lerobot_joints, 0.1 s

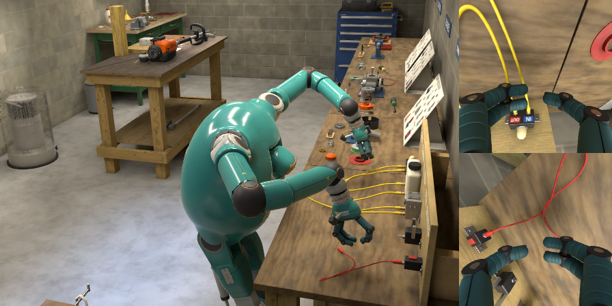R joints 62 83 -49 126 68 -79 -99, 456 -307 91, 39 -6 -92, -85 34 -39, 21, tips 0 -19 129, 12 19 131, -12 19 131. L joints 75 95 -67 129 70 -69 -30, 444 351 106, 41 11 -91, -3 99 10, 21, tips 0 19 130, 12 -18 131, -12 -19 130. Torso joints 471. Base. Camera 526 -1688 954, -30 87 -38, 95 31 -3
{"right_j1.pos": 62.0, "right_j2.pos": 83.3, "right_j3.pos": -49.2, "right_j4.pos": 126.4, "right_j5.pos": 67.8, "right_j6.pos": -79.1, "right_j7.pos": -98.6, "right_grip.pos": 16, "right_thumb_x.pos": 0.0, "right_thumb_y.pos": -19.1, "right_thumb_z.pos": 129.4, "right_index_x.pos": 11.5, "right_index_y.pos": 18.9, "right_index_z.pos": 131.0, "right_middle_x.pos": -11.5, "right_middle_y.pos": 18.7, "right_middle_z.pos": 130.7, "left_j1.pos": 75.3, "left_j2.pos": 95.2, "left_j3.pos": -67.0, "left_j4.pos": 128.8, "left_j5.pos": 70.4, "left_j6.pos": -69.5, "left_j7.pos": -30.3, "left_grip.pos": 16, "left_thumb_x.pos": 0.0, "left_thumb_y.pos": 19.2, "left_thumb_z.pos": 129.6, "left_index_x.pos": 11.5, "left_index_y.pos": -18.5, "left_index_z.pos": 130.7, "left_middle_x.pos": -11.5, "left_middle_y.pos": -18.6, "left_middle_z.pos": 130.5, "t1.pos": 470.7, "forward.pos": 0.0, "left.pos": 0.0, "turn_left.pos": 0.0}

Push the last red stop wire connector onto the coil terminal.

{"right_j1.pos": 63.0, "right_j2.pos": 82.1, "right_j3.pos": -50.9, "right_j4.pos": 129.2, "right_j5.pos": 67.9, "right_j6.pos": -79.9, "right_j7.pos": -109.3, "right_grip.pos": 16, "right_thumb_x.pos": 0.0, "right_thumb_y.pos": -19.0, "right_thumb_z.pos": 129.4, "right_index_x.pos": 11.5, "right_index_y.pos": 18.8, "right_index_z.pos": 131.1, "right_middle_x.pos": -11.5, "right_middle_y.pos": 18.9, "right_middle_z.pos": 131.3, "left_j1.pos": 75.4, "left_j2.pos": 95.2, "left_j3.pos": -67.0, "left_j4.pos": 128.9, "left_j5.pos": 70.4, "left_j6.pos": -69.5, "left_j7.pos": -30.3, "left_grip.pos": 17, "left_thumb_x.pos": 0.0, "left_thumb_y.pos": 19.4, "left_thumb_z.pos": 129.8, "left_index_x.pos": 11.5, "left_index_y.pos": -18.9, "left_index_z.pos": 131.0, "left_middle_x.pos": -11.5, "left_middle_y.pos": -19.0, "left_middle_z.pos": 130.9, "t1.pos": 470.6, "forward.pos": 0.2, "left.pos": 0.0, "turn_left.pos": 0.0}
